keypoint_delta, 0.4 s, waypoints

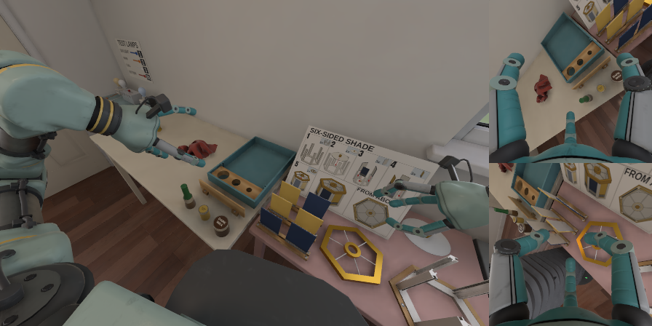R 367 354 232, -45 78 44, 65 62 -44, 58, tips 0 -45 147, 29 17 147, -29 17 147. L -153 234 342, 50 68 53, 62 15 -77, 142, tips 0 82 147, 71 -41 147, -71 -41 147. Base. Camera 607, 0 66 75, 100 0 0

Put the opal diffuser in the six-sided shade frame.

R539504504559542492489494480t500516498i486491496m514491496 L500500500 B500500500
